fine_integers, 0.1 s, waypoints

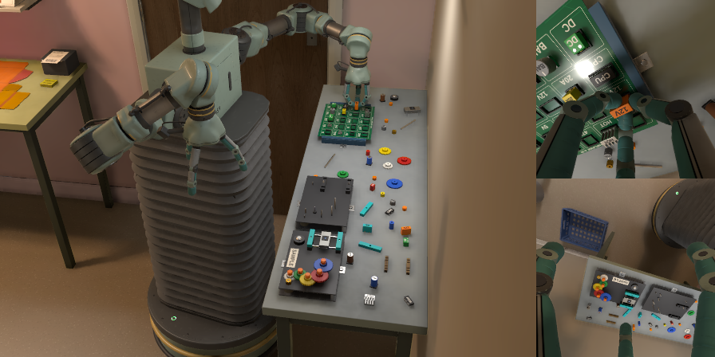R 285 -443 321, 0 0 -100, 0 100 0, 142, tips 0 -82 147, 71 41 147, -71 41 147. L 401 453 42, 1 -2 -100, -18 98 -2, 11, tips 0 13 146, 12 -7 147, -12 -7 147. Base. Camera 905 -1489 1164, -33 74 -59, 92 38 -4
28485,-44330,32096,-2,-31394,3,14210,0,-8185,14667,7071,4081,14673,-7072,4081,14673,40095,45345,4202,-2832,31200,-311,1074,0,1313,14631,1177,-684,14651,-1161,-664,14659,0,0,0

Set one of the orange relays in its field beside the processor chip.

28515,-44406,32056,-1,-31404,5,14210,0,-8180,14669,7068,4079,14675,-7068,4079,14675,40097,45349,4245,-2766,31266,-361,0,0,1311,14602,1113,-618,14597,-1099,-597,14606,17,-7,-8
